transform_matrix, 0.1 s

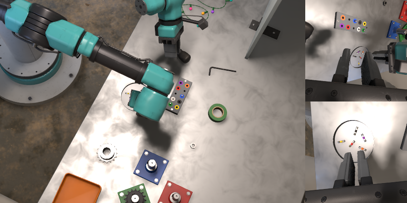R 790 -86 69, -35 27 -90, 87 45 -21, 10. L 788 78 158, 44 -39 -81, 18 -85 50, 24. Camera 1060 -487 1371, -17 30 -94, 80 59 4
right matrix: -0.346 0.870 -0.350 0.790 0.854 0.447 0.266 -0.086 0.387 -0.207 -0.898 0.069; gripper: 0.010
left matrix: 0.881 0.177 0.439 0.788 0.363 -0.848 -0.386 0.078 0.304 0.499 -0.811 0.158; gripper: 0.024

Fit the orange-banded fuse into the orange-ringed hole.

right matrix: -0.702 0.627 -0.338 0.790 0.607 0.775 0.176 -0.080 0.372 -0.082 -0.924 0.060
left matrix: 0.882 0.178 0.436 0.788 0.363 -0.847 -0.388 0.078 0.300 0.501 -0.812 0.157
